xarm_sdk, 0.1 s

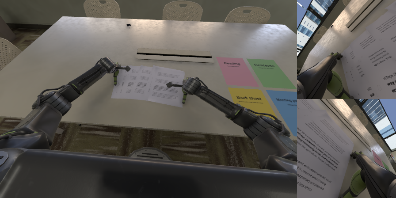R 523 -193 745, 0 -15 -99, 99 -15 2, 96, tips 15 -36 106, 21 130 107, 4 130 108, -13 131 105, -31 125 83. L 631 273 745, 1 14 -99, -100 -7 -2, 96, tips 14 36 106, 21 -131 107, 4 -131 108, -13 -131 104, -31 -125 83. Base. Head 5 58. Camera 89 6 1325, 53 4 -84, 8 -100 0
right.set_servo_cartesian([523.4, -193.3, 744.6, 178.9, 8.3, 80.9])
right.set_gripper_position(850)
right.move_thumb(15.2, -35.9, 105.6)
right.move_index(21.3, 130.3, 107.2)
right.move_middle(3.8, 130.4, 108.1)
right.move_ring(-12.7, 130.9, 104.7)
right.move_little(-30.8, 125.1, 83.3)
left.set_servo_cartesian([630.8, 272.7, 744.7, -179.0, 7.8, -85.7])
left.set_gripper_position(850)
left.move_thumb(14.4, 36.3, 105.5)
left.move_index(20.8, -130.5, 106.9)
left.move_middle(3.8, -130.6, 108.2)
left.move_ring(-12.7, -130.7, 104.0)
left.move_little(-30.7, -125.0, 83.4)
base.move(0.0, 0.0, 0.0)
head.move(4.6, 57.6)

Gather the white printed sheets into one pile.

right.set_servo_cartesian([524.9, -169.3, 738.7, 178.2, 8.5, 80.5])
right.move_thumb(20.5, -33.6, 106.7)
right.move_index(21.8, 127.8, 107.8)
right.move_middle(3.9, 130.0, 108.4)
right.move_ring(-12.6, 130.9, 104.6)
right.move_little(-31.0, 125.3, 83.9)
left.set_servo_cartesian([633.3, 243.5, 740.6, -178.1, 7.8, -86.8])
left.move_thumb(20.4, 33.6, 107.3)
left.move_index(21.1, -129.7, 106.7)
left.move_middle(3.9, -130.3, 107.6)
left.move_ring(-12.6, -129.9, 104.6)
left.move_little(-31.0, -125.3, 82.8)
base.move(-0.1, 0.0, 0.0)
head.move(4.5, 57.5)
